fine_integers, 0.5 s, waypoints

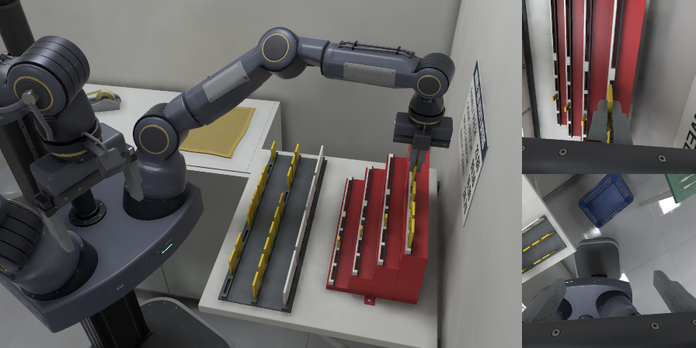R 378 -146 476, 0 0 -100, 0 -100 0, 110. L 576 470 238, -1 0 -100, 91 42 -1, 4. Base. Camera 886 -371 978, -50 56 -66, 77 63 -6
37789,-14646,47568,31405,-8,-38,11000,57610,47045,23771,-16865,-26439,126,369,0,0,0

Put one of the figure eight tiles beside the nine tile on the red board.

37698,-14698,47595,31415,-6,-25,11000,57795,47048,22699,-16893,-26508,-33,0,8,-6,-7
